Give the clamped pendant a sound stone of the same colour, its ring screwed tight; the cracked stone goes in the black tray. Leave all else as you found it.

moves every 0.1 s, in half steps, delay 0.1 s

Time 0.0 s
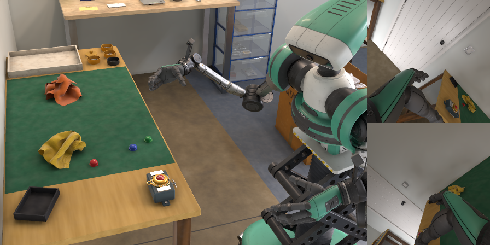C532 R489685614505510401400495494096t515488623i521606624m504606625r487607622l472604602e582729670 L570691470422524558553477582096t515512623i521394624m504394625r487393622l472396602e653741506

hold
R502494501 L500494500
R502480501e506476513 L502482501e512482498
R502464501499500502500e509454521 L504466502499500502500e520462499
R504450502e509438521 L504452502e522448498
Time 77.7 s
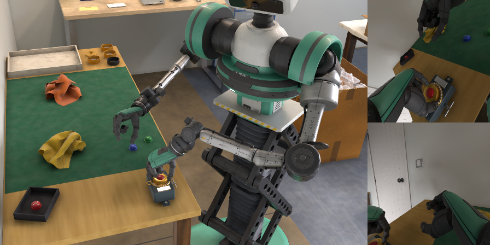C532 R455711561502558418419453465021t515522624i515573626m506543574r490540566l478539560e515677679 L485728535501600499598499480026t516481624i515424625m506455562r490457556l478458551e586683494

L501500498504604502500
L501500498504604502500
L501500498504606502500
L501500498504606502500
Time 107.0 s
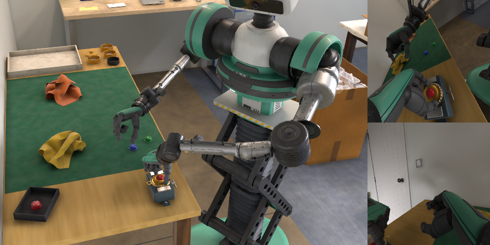C532 R455711561502558418419453465021t515522624i515573626m506543574r490540566l478539560e515677679 L486729534500600500547500412025t517480624i514424625m507455562r490458556l478458551e573661485

hold
hold
hold
hold
L499498502500520500500e484496508
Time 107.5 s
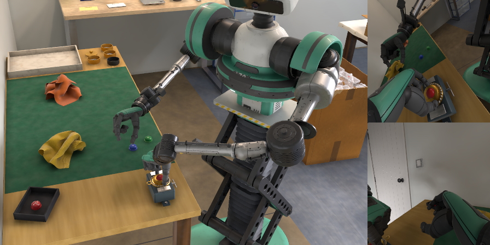C532 R455711561502558418419453465021t515522624i515573626m506543574r490540566l478539560e515677679 L486729534500600500537500407025t518480624i514424625m507455562r490457556l478458551e570662487

L500498500500538500500t496475493
L497498501502546501500
L499500502502544501500
L499498502500530500500t495475493i505527493
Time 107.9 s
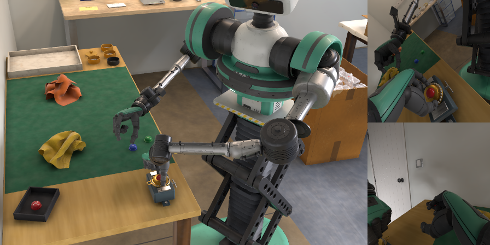C532 R455711561502558418419453465021t515522624i515573626m506543574r490540566l478539560e515677679 L485729534500600500517500402025t517480624i514424625m507455562r490457556l478458551e566662490

L499498502500514500500
hold
hold
hold
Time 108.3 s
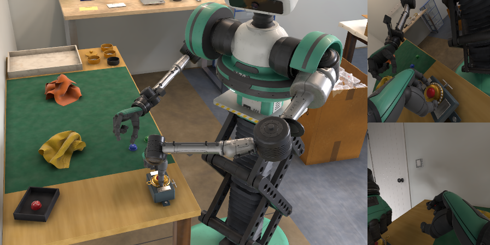C532 R455711561502558418419453465021t515522624i515573626m506543574r490540566l478539560e515677679 L485729534500600500504500400025t517480624i515425625m507455562r490457556l478458551e563663493

L502500501500516500500
L502500501500528500500
L499498502500524500500
Lt495475493
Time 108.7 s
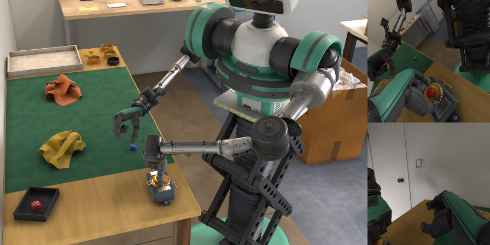C532 R455711561502558418419453465021t515522624i515573626m506543574r490540566l478539560e515677679 L485729534500600500495500400025t517480624i515425625m507455562r490457556l478458551e561663494

hold
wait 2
Lt497487498i502514498
L500500500500500500500t500499500i500500501
L502500501500502500500t500501500i500499500
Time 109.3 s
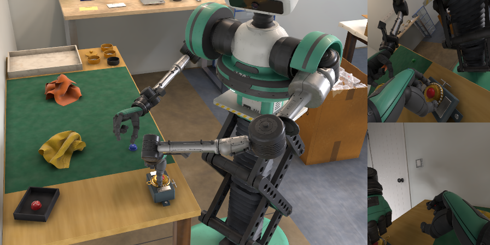C532 R455711561502558418419453465021t515522624i515573626m506543574r490540566l478539560e515677679 L485729534500600500491500400026t517481624i515425625m507455562r490457556l478458551e560662495

L502498501t499501500i500499500
L500484500t499501500i500498500e498486495
L501468498502500501500t499502500i500497500
L509456495505492504500t499507500i500494500m500501504r500500503l501502502
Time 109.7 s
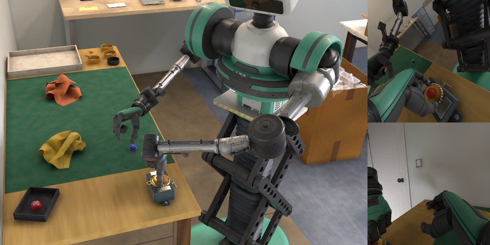C532 R455711561502558418419453465021t515522624i515573626m506543574r490540566l478539560e515677679 L485728534500600500491500400030t517484624i515422626m507455562r490457556l478458551e560662495

L517452490509484510500t499506500i500496500m500501506r500501504l500501502
L531460482518470518500m500500506r500503505l500501504
L542468476526458526500t499501500m500500506r500502505l500501503
L550476473529450529500m500500506r500501505l501502504e647524452
